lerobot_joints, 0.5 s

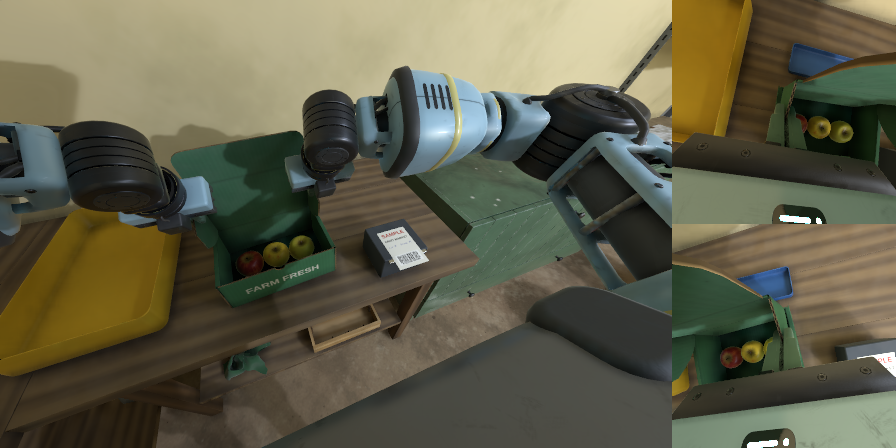R joints 127 33 -92 108 66 -82 77, 579 -118 205, 55 1 -84, 1 -100 0, 2. L joints 149 27 -120 109 77 -62 85, 576 117 202, 55 0 -84, -1 -100 -1, 2. Torso joints 397. Base. Head -20 46. Camera 193 -28 503, 65 -24 -72, -34 -94 0
{"right_j1.pos": 126.8, "right_j2.pos": 33.1, "right_j3.pos": -92.5, "right_j4.pos": 108.4, "right_j5.pos": 65.7, "right_j6.pos": -81.6, "right_j7.pos": 77.3, "right_grip.pos": 2, "left_j1.pos": 149.0, "left_j2.pos": 27.0, "left_j3.pos": -120.3, "left_j4.pos": 109.0, "left_j5.pos": 77.0, "left_j6.pos": -61.6, "left_j7.pos": 85.1, "left_grip.pos": 2, "t1.pos": 397.5, "forward.pos": 0.0, "left.pos": 0.0, "turn_left.pos": 0.0, "pan.pos": -20.2, "tilt.pos": 45.8}

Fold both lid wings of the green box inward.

{"right_j1.pos": 123.2, "right_j2.pos": 33.1, "right_j3.pos": -101.1, "right_j4.pos": 125.3, "right_j5.pos": 36.5, "right_j6.pos": -88.1, "right_j7.pos": 103.5, "right_grip.pos": 3, "left_j1.pos": 142.7, "left_j2.pos": 25.3, "left_j3.pos": -123.1, "left_j4.pos": 125.7, "left_j5.pos": 41.9, "left_j6.pos": -76.8, "left_j7.pos": 120.1, "left_grip.pos": 3, "t1.pos": 396.4, "forward.pos": 0.2, "left.pos": -0.2, "turn_left.pos": 0.0, "pan.pos": -20.2, "tilt.pos": 45.8}
